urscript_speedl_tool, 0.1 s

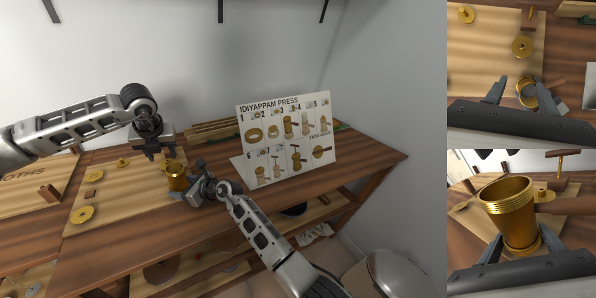R -152 453 381, -81 41 43, 47 0 88, 69. L -192 332 401, -6 95 30, 98 0 20, 56. Base. Camera 481, 0 61 80, 100 0 0

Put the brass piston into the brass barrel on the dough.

speedl(in_tool([0.000, 0.000, 0.000, 0.00, 0.00, 0.00]), a=5) # right
rq_move(118) # right
speedl(in_tool([0.119, -0.181, 0.104, 0.00, 0.00, 0.00]), a=5) # left
rq_move(126) # left
set_base([0.000, 0.000, 0.00])
